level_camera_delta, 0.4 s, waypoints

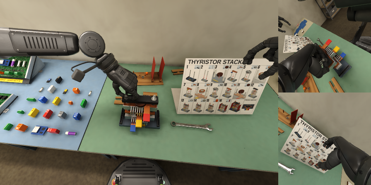R 404 246 302, 0 100 0, 0 0 100, 62, tips 15 8 124, 23 85 125, 6 85 126, -10 41 66, -21 39 59. L -50 365 261, -1 100 1, -94 -1 35, 4, tips 18 -33 105, 19 -60 107, 6 -44 71, -9 -40 63, -21 -40 57. Base. Head 0 48. Camera 563, 0 79 62, 100 0 0

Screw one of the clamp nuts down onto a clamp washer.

R502501500500500500501t500500500r500500499l500500499 L502499498498612500496t500493496i500508497m500500495r500500496l500499497 B500500500 E501500
